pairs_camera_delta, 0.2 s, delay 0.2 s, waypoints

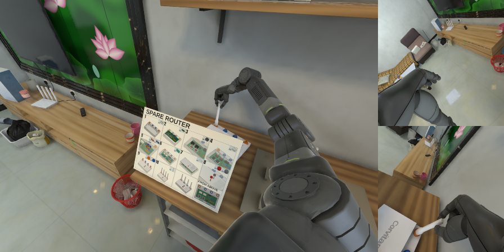R 167 -112 834, -4 73 68, -71 -50 50, 1, tips 14 36 124, 16 59 126, 7 44 69, -10 42 62, -22 41 56. L -513 235 44, -1 75 66, 76 44 -48, 96, tips 15 12 123, 21 -106 124, 4 -106 125, -13 -107 122, -28 -104 102. Base. Head -39 40. Camera 638, 1 -75 -66

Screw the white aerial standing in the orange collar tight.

R: position x=-1 y=+0 z=+0 rotation rx=+0.4 ry=+0.2 rz=-0.3 grip=+4 thumb thumb_x=-7 thumb_y=-2 thumb_z=+0 index index_x=+8 index_y=+1 index_z=+0 middle middle_x=+0 middle_y=+0 middle_z=-1 ring ring_x=+0 ring_y=+0 ring_z=+0 little little_x=+1 little_y=+0 little_z=+0 | L: position x=+0 y=+0 z=+0 rotation rx=+0.2 ry=+0.1 rz=+0.2 | base forward=+0 left=+0 turn_left=+0.0
